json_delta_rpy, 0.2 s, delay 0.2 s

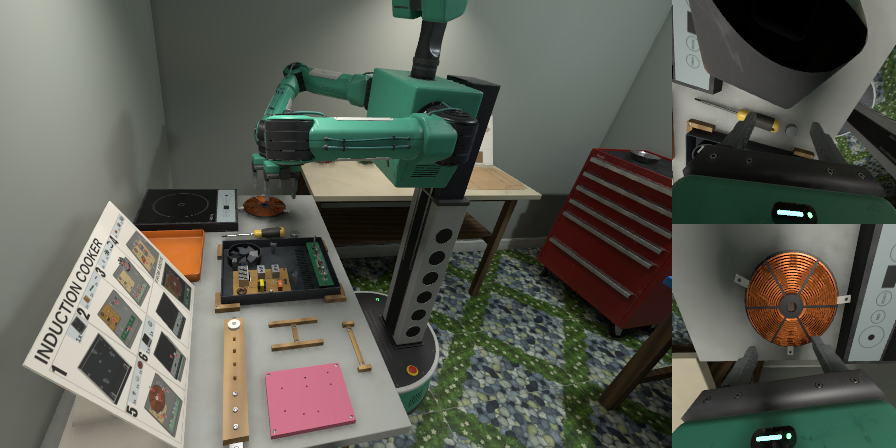R 471 -249 81, 0 0 -100, 99 16 0, 80. L 442 -78 121, 0 0 -100, -99 -16 0, 80. Base. Camera 586 994 661, -27 -82 -50, -96 24 12

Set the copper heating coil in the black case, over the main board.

{"base": {"forward": 8.3, "left": -12.5, "turn_left": 0.0}}
